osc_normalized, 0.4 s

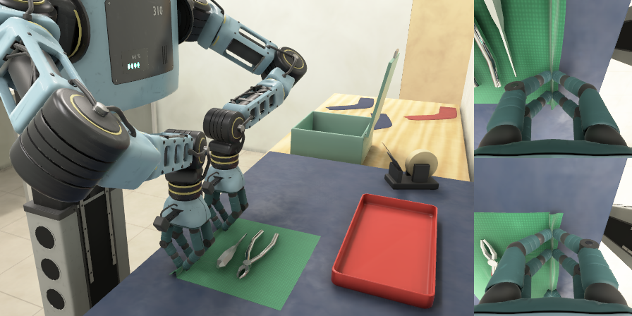R 247 -85 15, 0 0 -100, -100 -1 0, 0, tips 18 -8 131, 19 6 131, -19 5 132, -19 -9 131. L 248 76 15, 0 1 -100, -100 0 0, 0, tips 19 5 131, 19 -9 131, -19 -8 131, -19 6 131. Base. Camera 623 -688 485, -39 85 -35, 91 42 1

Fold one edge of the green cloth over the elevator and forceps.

[0.266, 0.002, 0.232, 0.000, 0.000, 0.000, 1.00, 0.000, 0.000, 0.000, 0.000, 0.000, 0.000, 0.000, 0.000, 0.000, 0.000, 0.000, 0.000, 0.263, -0.001, 0.231, 0.000, 0.000, 0.000, 1.00, 0.000, 0.000, 0.000, 0.000, 0.000, 0.000, 0.000, 0.000, 0.000, 0.000, 0.000, 0.000, 0.000, 0.000, 0.000]
